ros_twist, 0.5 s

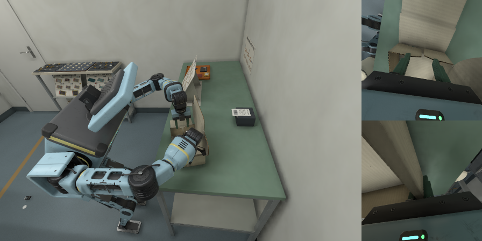R 509 -43 30, -39 -11 -91, 21 -98 2, 9. L 504 207 85, 0 0 -100, 98 22 0, 57. Base. Camera 622 -586 802, -12 76 -64, 99 8 -8

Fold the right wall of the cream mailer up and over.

right_twist: {linear: {x: 0.000, y: 0.001, z: 0.005}, angular: {x: 0.00, y: 0.00, z: 0.00}}
right_gripper: {position: 0.006}
left_twist: {linear: {x: -0.053, y: 0.078, z: 0.078}, angular: {x: 0.01, y: -0.01, z: -0.48}}
left_gripper: {position: 0.017}
cmd_vel: {linear: {x: 0.000, y: 0.000}, angular: {z: 0.000}}
